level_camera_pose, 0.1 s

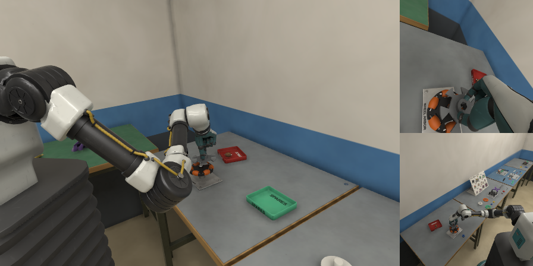R -22 416 892, 0 100 0, 17 0 99, 15, tips 15 26 124, 15 66 125, 7 45 63, -10 43 56, -22 42 51. Base. Camera 526, -3 34 94, 100 9 0
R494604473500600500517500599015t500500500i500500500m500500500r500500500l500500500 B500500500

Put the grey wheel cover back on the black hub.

R491605472500600499517501599000t501516496i502484495r500499501l501500501
